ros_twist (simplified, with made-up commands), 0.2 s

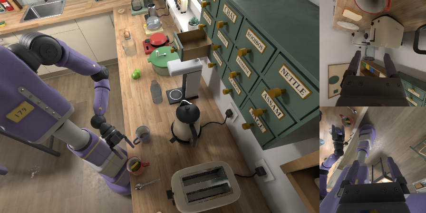R 265 -164 573, 0 0 -100, 0 -100 0, 68. L 319 78 218, 84 -16 -52, 19 98 0, 55. Camera 609 22 886, -36 41 -84, 84 54 -10

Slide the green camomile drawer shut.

right_twist: {linear: {x: 0.001, y: -0.001, z: 0.000}, angular: {x: 0.00, y: 0.00, z: 0.00}}
right_gripper: {position: 0.068}
left_twist: {linear: {x: 0.002, y: 0.180, z: 0.179}, angular: {x: 0.06, y: -0.18, z: 0.52}}
left_gripper: {position: 0.054}
